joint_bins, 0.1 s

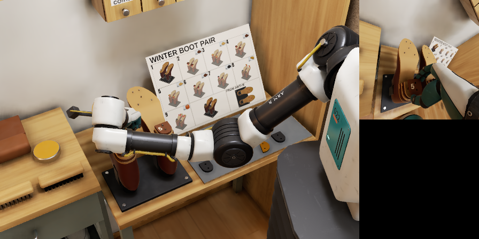R joints 37 2 67 -37 -107 90, 518 -355 987, 0 0 -100, -20 -98 0, 45, tips 15 17 124, 24 77 126, 6 77 125, -10 41 60, -21 40 55. Torso joints 459. Base. Camera 368 581 1912, -1 -73 -68, -100 6 -4

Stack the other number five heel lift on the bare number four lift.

128 128 127 128 129 129 82 128 128 128 128 128 128 128 128 128 128 128 128 128 128 128 128 128 128 128
